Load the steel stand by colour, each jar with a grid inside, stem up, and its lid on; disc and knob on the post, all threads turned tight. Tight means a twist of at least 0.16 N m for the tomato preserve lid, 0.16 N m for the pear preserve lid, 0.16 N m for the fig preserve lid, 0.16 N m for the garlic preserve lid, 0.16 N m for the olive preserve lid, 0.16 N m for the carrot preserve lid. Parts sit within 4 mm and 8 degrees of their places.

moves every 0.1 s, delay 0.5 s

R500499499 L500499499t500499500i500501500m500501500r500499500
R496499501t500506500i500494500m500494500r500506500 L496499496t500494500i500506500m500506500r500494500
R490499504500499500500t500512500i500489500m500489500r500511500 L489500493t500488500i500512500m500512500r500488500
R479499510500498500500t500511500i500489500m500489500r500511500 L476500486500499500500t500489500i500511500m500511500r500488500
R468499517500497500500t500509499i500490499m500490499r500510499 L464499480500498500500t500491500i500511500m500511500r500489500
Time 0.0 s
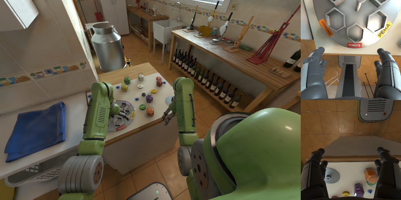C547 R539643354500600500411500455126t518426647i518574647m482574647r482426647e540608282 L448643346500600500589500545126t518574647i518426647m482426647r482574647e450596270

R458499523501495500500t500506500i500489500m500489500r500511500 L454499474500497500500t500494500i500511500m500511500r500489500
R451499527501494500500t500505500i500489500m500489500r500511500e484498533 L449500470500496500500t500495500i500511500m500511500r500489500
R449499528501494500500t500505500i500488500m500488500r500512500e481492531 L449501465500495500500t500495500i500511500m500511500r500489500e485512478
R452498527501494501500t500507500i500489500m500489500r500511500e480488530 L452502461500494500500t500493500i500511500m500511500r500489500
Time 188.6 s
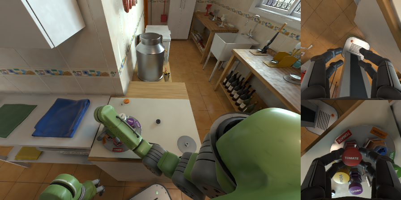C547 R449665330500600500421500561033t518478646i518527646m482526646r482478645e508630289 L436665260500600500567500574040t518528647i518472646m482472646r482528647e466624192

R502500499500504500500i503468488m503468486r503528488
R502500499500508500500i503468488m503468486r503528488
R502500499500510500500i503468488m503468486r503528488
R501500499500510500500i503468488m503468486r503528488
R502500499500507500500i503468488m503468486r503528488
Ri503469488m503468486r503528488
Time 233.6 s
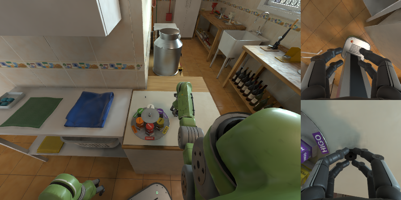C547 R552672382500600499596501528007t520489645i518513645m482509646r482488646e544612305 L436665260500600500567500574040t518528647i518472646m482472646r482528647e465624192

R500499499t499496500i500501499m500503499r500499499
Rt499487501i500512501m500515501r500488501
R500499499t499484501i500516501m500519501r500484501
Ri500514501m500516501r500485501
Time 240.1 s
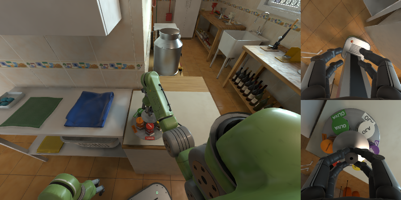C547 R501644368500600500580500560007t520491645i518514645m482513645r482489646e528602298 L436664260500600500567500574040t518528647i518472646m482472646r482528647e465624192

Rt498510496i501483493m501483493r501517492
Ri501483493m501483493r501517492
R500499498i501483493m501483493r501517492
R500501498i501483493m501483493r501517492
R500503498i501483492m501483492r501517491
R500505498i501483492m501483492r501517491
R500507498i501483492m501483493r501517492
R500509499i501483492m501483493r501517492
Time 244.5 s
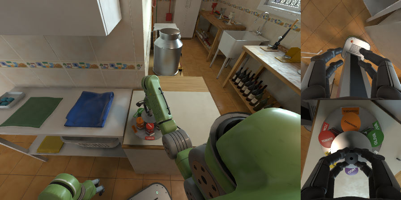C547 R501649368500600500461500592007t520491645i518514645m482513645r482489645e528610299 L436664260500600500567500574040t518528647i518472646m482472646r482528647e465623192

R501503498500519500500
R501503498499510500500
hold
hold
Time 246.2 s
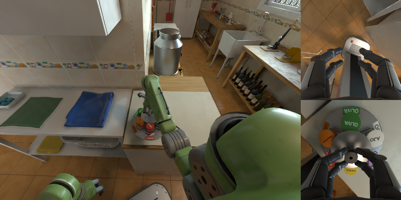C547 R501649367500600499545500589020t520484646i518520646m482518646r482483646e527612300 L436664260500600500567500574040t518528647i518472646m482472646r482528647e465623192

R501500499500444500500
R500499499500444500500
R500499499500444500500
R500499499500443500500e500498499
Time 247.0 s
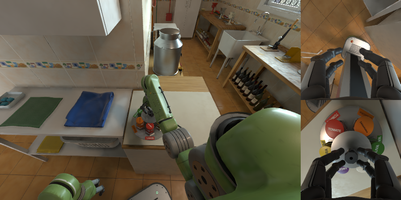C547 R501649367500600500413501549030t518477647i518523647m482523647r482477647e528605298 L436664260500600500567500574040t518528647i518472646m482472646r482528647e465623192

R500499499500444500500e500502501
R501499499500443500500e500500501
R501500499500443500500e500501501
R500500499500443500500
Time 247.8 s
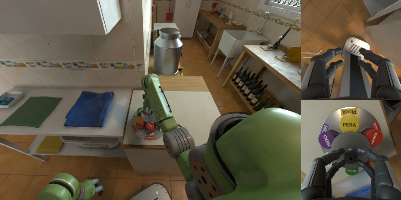C547 R501648367500600500455500411030t518477647i518523647m482523647r482477647e528603298 L436663260500600500567500574040t518528647i518472646m482472646r482528647e465623192

R500499499500444500500
R500499499500444500500
R501499499500445500500
R501500499500451500500
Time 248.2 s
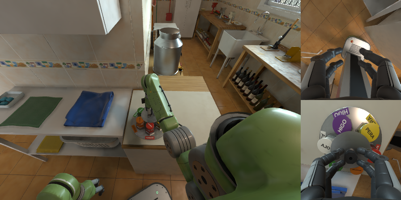C547 R501648368500600500532500405030t518477647i518523647m482523647r482477647e528601297 L436663260500600500567500574040t518528647i518472646m482472646r482528647e465622192

R501499499500459501500
R500499499500470501500
R500499499500481500500
R500499499500491500500
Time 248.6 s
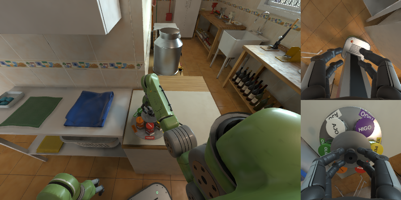C547 R501648368501600500591500458030t518477647i518523647m482523647r482477647e529598297 L436663260500600500567500574040t518528647i518472646m482472646r482528647e465622192

R500499499500497500500
hold
hold
R501500499t500505500i500494500m500495500r500506500
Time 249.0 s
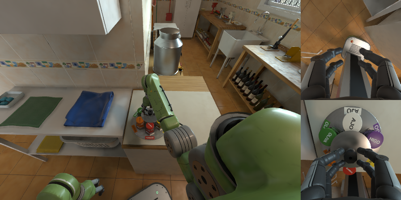C547 R501648367500600500600500509030t518477647i518523647m482523647r482477647e529598297 L436663260500600500567500574040t518528647i518472646m482472646r482528647e465622192

hold
Rt500505500i500494500m500495500r500506500
Rt500505500i500494500m500495500r500506500
Rt500505500i500494500m500495500r500506500
Rt500501500i500494500m500495500r500506500
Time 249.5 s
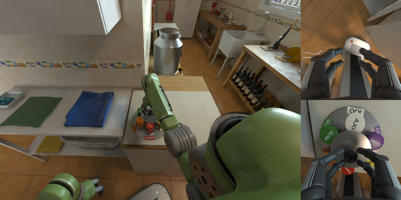C547 R501648367500600500599500514030t518477647i518523647m482523647r482477647e529598297 L436663260500600500567500574040t518528647i518472646m482472646r482528647e465622192

Ri500499500m500494500r500501500
Ri500499499m500494500r500500499
Rt500507497i500491496m500493497r500510496
Rt500512496i500484494m500488494r500518493
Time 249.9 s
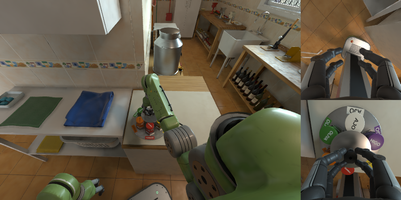C547 R501648367500600500599500514017t518483647i518517647m482517647r482484647e529598297 L436663260500600500567500574040t518528647i518472646m482472646r482528647e465622192

Rt500512496i500484494m500488494r500518493
Rt500511496i500484494m500488494
R501499499500506500500i500484493m500487494e499507501 Le500499500
R501500499500517500500i500483493
R501500499500531500500m500486494r500517493
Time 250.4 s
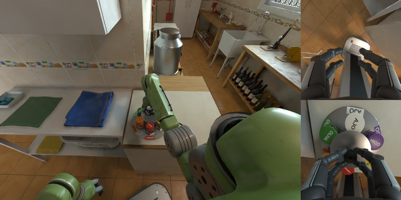C547 R501648368500600500599500514014t518484647i518514647m482512647r482485647e529598297 L436663260500600500567500574040t518528647i518472646m482472646r482528647e465622192

R500500499500545500500t499511495i500482492m500485493r500518492
R500500499500553500500
R501500499500556500500t499513495i500480492m500483492r500520491
R501500500500557500500t500513494i500480491m500482491r500521490
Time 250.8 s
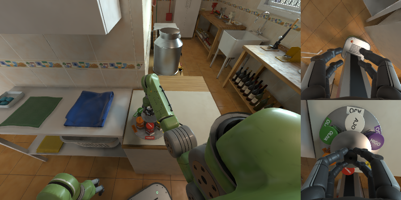C547 R501648367500600500599500511010t519486646i518513647m482512646r482487647e529599297 L436663260500600500567500574040t518528647i518472646m482472646r482528647e465622192

R501500500500557499500
R501500499500557499500e499504502
R501500500500557500500
R501500499500556500500e500501500
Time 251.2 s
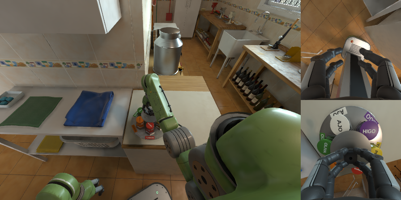C547 R501647367500600500589500455010t519486646i518513646m482512646r482488647e528603298 L436662260500600500567500574040t518528647i518472646m482472646r482528647e465622192

R502499499500557500500e500499500
R502500499500557500500e500498499
R502500499500557500500e500500500
R502499499500556500500e500500500
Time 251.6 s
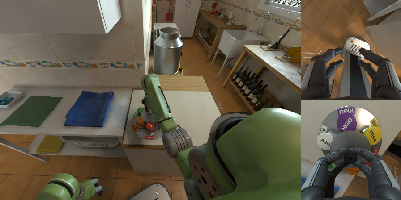C547 R501648368500600500529500404009t519487646i518512647m482511646r482488647e528607299 L436663260500600500567500574040t518528647i518472646m482472646r482528647e466622192

R502499499500556500500e500500500
R502500499500557500500e500500500
R501500498500557500500e500500500
R501499498500557500500e500500500
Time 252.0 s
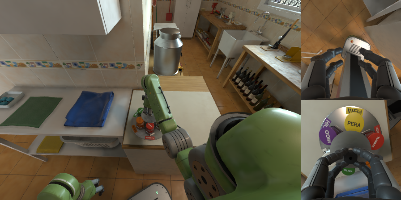C547 R501648367500600500451500413009t519487646i518512647m482511646r482488646e528608298 L436663260500600500567500574040t518528647i518472646m482472646r482528647e466622192

R501500498500557500500e500500500
R501500498500557500500e500500500
R501499498500557500500e500500500
R501499498500557500500e500501501
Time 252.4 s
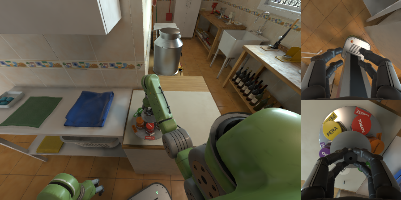C547 R501648368500600500403500474009t519487646i518512647m482511646r482488646e528608298 L436663260500600500567500574040t518528647i518472646m482472646r482528647e466622191

R501500498500556500500e500500500
R501500498500556500500e500499500
R501499498500557500500
R501499498500553500500t499512495i501480491m501481491r501520491
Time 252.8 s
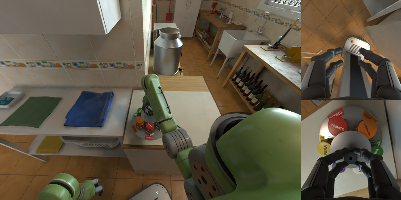C547 R501648368500600500415500552009t519487646i518513647m482512646r482488646e528608298 L436663260500600500567500574040t518528647i518472646m482472646r482528647e465622191

R500499498500546500500
R500499499500535500500
R500499499500524500500
R500499499500514500500
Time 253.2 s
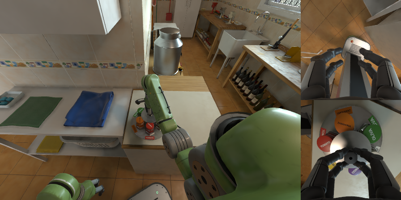C547 R501648368500600500478500598009t519487646i518513647m482511646r482488646e528608298 L436663260500600500567500574040t518528647i518472646m482472646r482528647e465622191

R500500499500506500500
Ri501480491m501482491r501520491
Ri501480491m501482491r501520491
Ri501480491m501482491r501520491
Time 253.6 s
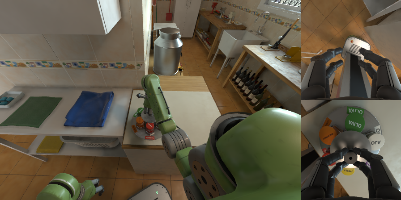C547 R501648367500600500543500590009t519487646i518512647m482511646r482488646e528611299 L436663260500600500567500574040t518528647i518472646m482472646r482528647e465622191

R500499499t499506498i501489496m501490496r501510496
Rt500499500i500499500m500500501r500501500
R500498499i500501500m500501500r500499500
Rt500499500i500501500m500501500r500499500
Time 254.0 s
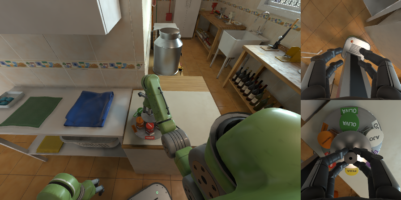C547 R501648368500600500554500584009t519487646i518512647m482511646r482488646e527612300 L436663260500600500567500574040t518528647i518472646m482472646r482528647e465622192

R500499499500499500500t500498499i500502499m500502499r500498499
R500499499500497500500i500502499m500502499r500498499
R500499499500488500500t500491500i500509500m500509500r500491500e501495499
R501499499500475500500t499493501i500510500m500511500r500490500
R501500498500462500500t499496501i500506500m500508500r500493500
R501500498500452500500m500502500r500498500
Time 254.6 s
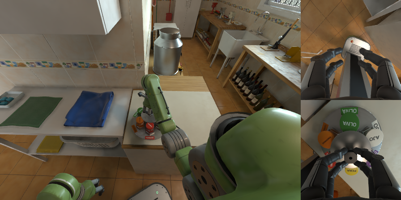C547 R501648368500600500553500585014t519485646i518515647m482514647r482486647e527612300 L436663260500600500567500574040t518528647i518472646m482472646r482528647e465622192

R500499499500446500500
R500499499500444500500i500499500
R500500499500444500500
R500499499500444500500
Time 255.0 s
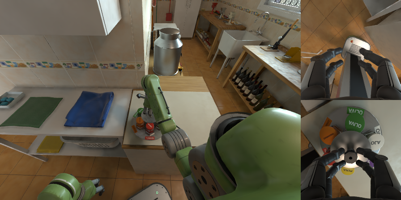C547 R501649368500600500531500595030t519477646i518523647m482522646r482477647e527611300 L436664260500600500567500574040t518528647i518472646m482472646r482528647e465622192

R500499499500444500500
R501499499500444500500e501497499
R501500499500444500500
R500499499500444500500e500501501
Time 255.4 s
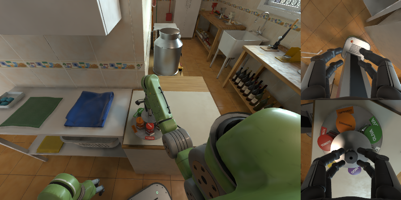C547 R501649367500600500457500590030t518477647i518523647m482523646r482477647e528607299 L436664260500600500567500574040t518528647i518472646m482472646r482528647e465622192

R500499499500444500500e500502501
R500499499500443500500
R501499499500443500500e500499501
R501500499500444500500
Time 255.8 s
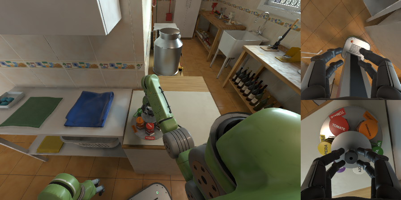C547 R501649368500600500405500532029t518477647i518523647m482523646r482477647e528604298 L436663260500600500567500574040t518528647i518472646m482472646r482528647e465622192

R500499499500444500500e500501501 Le500500500
R500499499500444500500e499500501
R500499499500444500500
R501499499500443500500
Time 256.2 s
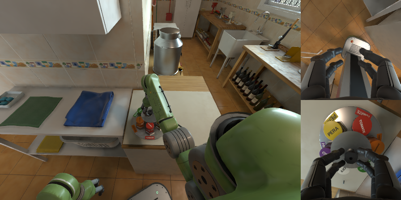C547 R501648367500600500411500454029t518477647i518523647m482523646r482477647e528603298 L436663260500600500567500574040t518528647i518472646m482472646r482528647e465622192

R500499499500443500500
R500500499500444500500
R500500499500444500500
R501499499500444500500
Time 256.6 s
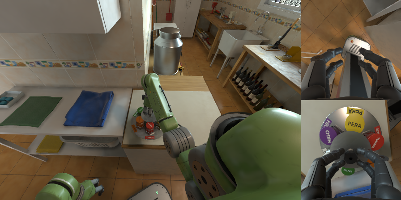C547 R501647368500600500471500404029t518477647i518523647m482523646r482477647e528603298 L436662260500600500567500574040t518528647i518472646m482472646r482528647e465621192

R501499499500444500500
R501499499500443501500
R500500499500447501500
R500500499500455500500
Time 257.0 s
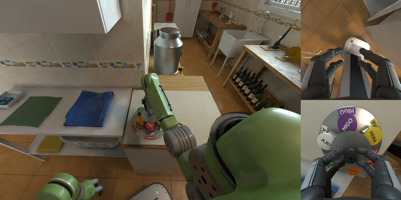C547 R501647368500600500549500413029t518477647i518523647m482523646r482477647e528599297 L436662260500600500567500574040t518528647i518472646m482472646r482528647e465621192

R500499499500465500500
R500499499500476500500
R501499499500486500500
hold
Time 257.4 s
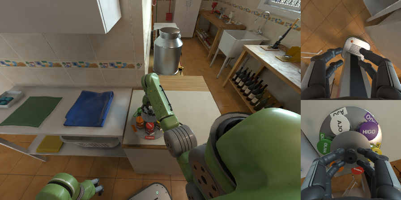C547 R501647368500600500597500475029t518477647i518523647m482523646r482477647e529598297 L436662260500600500567500574040t518528647i518472646m482472646r482528647e465621192

hold
hold
Rt500505500i500495500m500496500r500505500
hold
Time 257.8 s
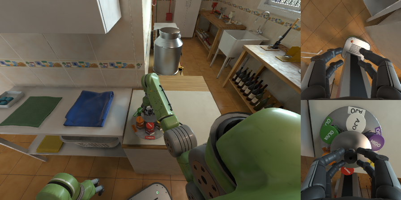C547 R501647368500600500598500519029t518477647i518523647m482523646r482477647e529598297 L436662260500600500567500574040t518528647i518472646m482472646r482528647e465621192

Rt500505500i500495500m500496500r500505500
Rt500505500i500495500m500496500r500505500
Rt500505500i500495500m500496500r500505500
Rt500501500i500495500m500496500r500505500
Ri500495500m500496500r500505500
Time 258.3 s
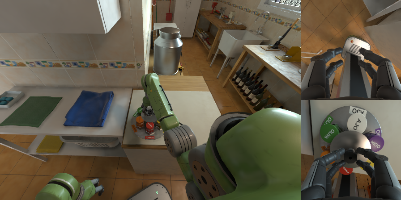C547 R501647368500600500598500522024t518480647i518521647m482521646r482479647e529598297 L436662260500600500567500574040t518528647i518472646m482472646r482528647e465621192

Rt500499499i500500499m500496500r500501499
Ri500500499m500495500r500500499
Rt500503499i500497499m500499500r500503499
Rt500508498i500489497m500493497r500512497
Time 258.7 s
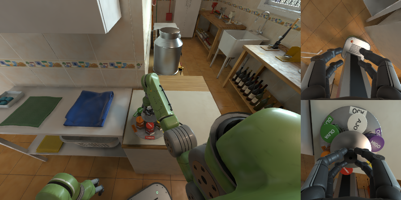C547 R501647368500600500598500522015t518484647i518515647m482516646r482484647e529598297 L436662260500600500567500574040t518528647i518472646m482472646r482528647e465621192

Rt500513495i500482493m500486493r500519492
Rt500513495i500482493m500484493r500519492
Rt500509496i500485494m500488495r500515494
R500499499501506500500e500508501 Le500499500
R500500499501517500500
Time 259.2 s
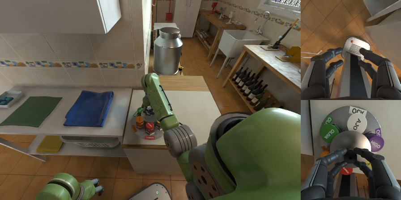C547 R501647368500600500598500521014t518484647i518514647m482513647r482485647e528598297 L436662260500600500567500574040t518528647i518472646m482472646r482528647e465621192

R500500499500531500500
R500500499500545500500t500510496i500485493m500487494r500515493
R500500499500554500500
R500500499500557500500t500511496i500483493m500485493r500517493
R501500499500558500500t499512495i500481492m500483492r500519492
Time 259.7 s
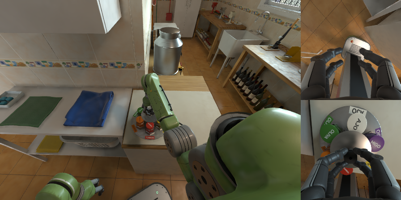C547 R501647368500600500598500519010t519486646i518512646m482512646r482487646e529599297 L436662260500600500567500574040t518528647i518472646m482472646r482528647e465621192

R501500499500557500500i500480491m500482492r500520491
R501500500500557500500e500504501
R501500500500557500500i500481491e500499500
R501500499500558500500
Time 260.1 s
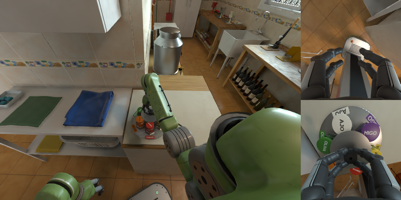C547 R501647368500600500593500462010t519486646i518512646m482512646r482487646e528602298 L436661260500600500567500574040t518528647i518472646m482472646r482528647e465620192

R501500499500558500500e500502500
R501500499500557500500e500499500
R501500499500557500500e500498500
R501500499500557500500e500500500
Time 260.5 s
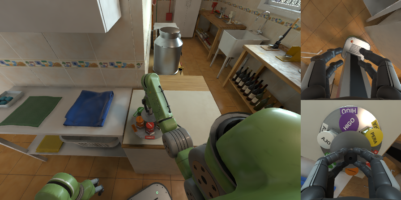C547 R501647368500600500536500407009t519486646i518512646m482512646r482488646e528606299 L436662260500600500567500574040t518528647i518472646m482472646r482528647e465620192

R501500499500558500500e500500500
R501500499500558500500e500500501
R501500499500558500500e500500500
R501500499500557500500e500500500
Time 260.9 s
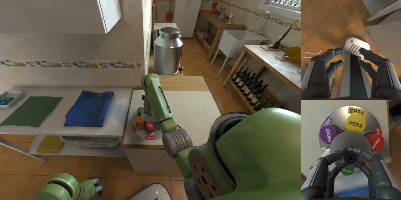C547 R501648367500600500456500410009t518486646i518512646m482512646r482488646e528607299 L436662260500600500567500574040t518528647i518472646m482472646r482528647e465621192

R501500499500557500500e500500500
R501500499500558500500
R501500498500558500500e500501500 Le500501500
R501500498500557500500e501499499
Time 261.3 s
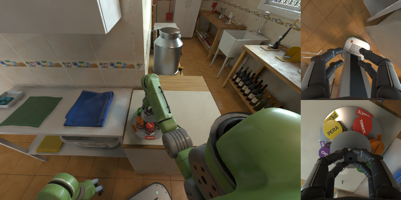C547 R501648368500600500405500470009t518486646i518512646m482512646r482488646e528607299 L436662260500600500567500574040t518528647i518472646m482472646r482528647e465621192

R501500498500557500500e501498499
R501500498500558500500
R501500498500558500500e500507503
R501500498500553500500
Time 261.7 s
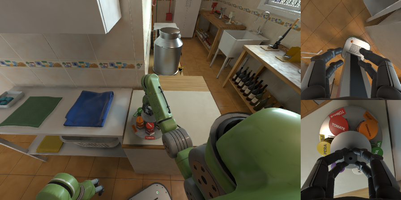C547 R501648368500600500413500549009t519486646i518512646m482512646r482488646e528608299 L436662260500600500567500574040t518528647i518472646m482472646r482528647e465621192

R501500499500546500500
R500500499500536500500
R500500498500525500500
R500500499500514500500
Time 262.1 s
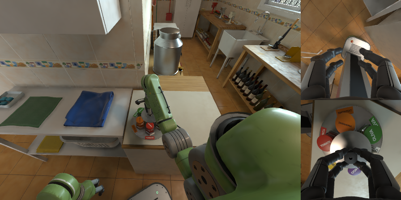C547 R501648368500600500476500597009t518487646i518512646m482512646r482488646e528608299 L436663260500600500567500574040t518528647i518472646m482472646r482528647e465621191

hold
hold
R500499499t500509496i501486494m501486494r501514494
R500499499500500500500t500503499i500495498m500495498r500505498
